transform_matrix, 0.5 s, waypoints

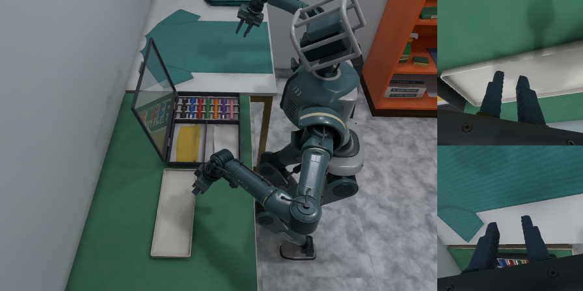R 361 -451 208, 39 -1 -92, -92 -1 -39, 30. L 436 355 65, 42 -5 -91, 36 93 11, 18. Base. Camera 262 1089 1148, 9 -66 -75, -99 -13 0
right matrix: 0.005 -0.923 0.386 0.361 -1.000 -0.010 -0.011 -0.451 0.014 -0.386 -0.922 0.208; gripper: 0.030
left matrix: -0.833 0.359 0.421 0.436 0.372 0.927 -0.053 0.355 -0.409 0.112 -0.906 0.065; gripper: 0.018
base: 0.000 0.000 0.000

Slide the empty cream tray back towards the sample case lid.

right matrix: 0.005 -0.923 0.386 0.361 -1.000 -0.010 -0.011 -0.451 0.014 -0.386 -0.923 0.208
left matrix: -0.842 -0.085 0.533 0.450 -0.078 0.996 0.036 0.565 -0.534 -0.012 -0.845 0.067
